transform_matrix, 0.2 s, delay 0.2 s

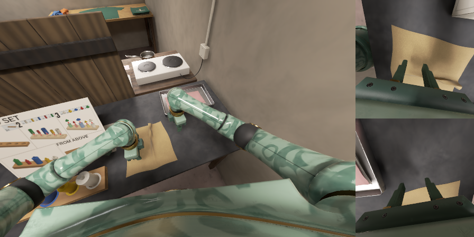R 461 -38 74, 1 1 -100, -96 -27 -1, 52. L 330 162 61, -1 -1 -100, 99 13 -1, 39. Base. Head -6 55. Camera 123 -7 627, 57 -6 -82, -10 -99 0
right matrix: 0.267 -0.964 0.006 0.461 -0.964 -0.267 0.007 -0.038 -0.005 -0.008 -1.000 0.074; gripper: 0.052
left matrix: -0.130 0.992 -0.006 0.330 0.992 0.130 -0.006 0.162 -0.005 -0.006 -1.000 0.061; gripper: 0.039
base: 0.000 0.000 0.000
head: -0.101 0.964

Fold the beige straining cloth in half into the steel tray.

right matrix: 0.297 -0.955 0.002 0.423 -0.955 -0.297 0.015 0.015 -0.014 -0.007 -1.000 0.070
left matrix: -0.108 0.994 0.001 0.359 0.994 0.108 -0.008 0.201 -0.008 0.000 -1.000 0.066; gripper: 0.050
